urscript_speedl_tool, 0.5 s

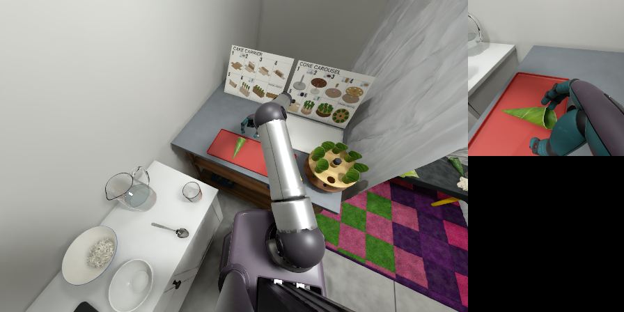R 85 664 561, -26 78 -57, -90 2 44, 55, tips 15 12 124, 24 82 125, 6 82 125, -10 41 65, -21 39 59. Base. Head 8 58. Camera 760, 0 85 53, 100 0 0

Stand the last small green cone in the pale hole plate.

speedl(in_tool([-0.010, 0.031, 0.017, 0.01, 0.08, -0.02]), a=5)
rq_move(107)
set_thumb([0.000, 0.000, 0.000])
set_index([0.000, 0.000, 0.000])
set_middle([0.000, 0.000, 0.000])
set_ring([0.000, 0.000, 0.000])
set_little([0.000, 0.000, 0.000])
set_base([0.000, 0.000, 0.000])
set_head([0.00, 0.00])
